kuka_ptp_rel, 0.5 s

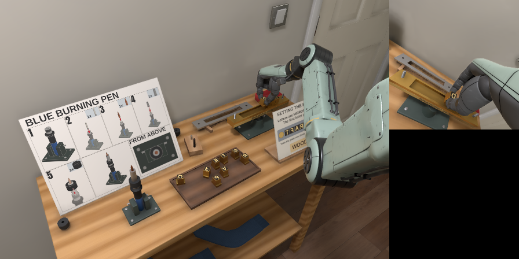R joints 24 27 83 27 -73 -37, 726 -171 951, 13 5 -99, 96 23 14, 5, tips 19 39 149, 22 72 151, 8 54 76, -14 51 68. Torso joints 716. Base. Camera -63 294 1532, 75 -19 -63, -26 -96 -2

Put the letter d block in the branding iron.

PTP_REL {A1 0.21, A2 0.41, A3 -1.66, A4 0.46, A5 1.18, A6 -1.22}
GRIP(0.0)
SET_thumb({thumb_x 1.8, thumb_y 0.3, thumb_z -0.1})
SET_ring({ring_x 0.0, ring_y 0.9, ring_z -0.9})
